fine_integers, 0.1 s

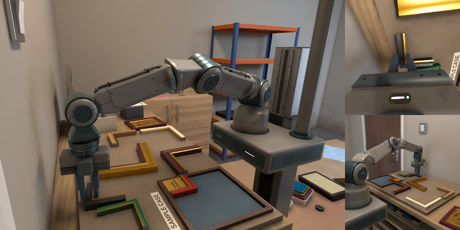R 745 177 43, 0 -1 -100, -99 14 0, 21. Base. Camera 758 713 404, -39 -87 -28, -91 41 2
74530,17661,4335,20591,-23626,36,2083,0,0,0

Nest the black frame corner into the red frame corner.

74535,17668,4617,20583,-23631,35,41,6,0,-3
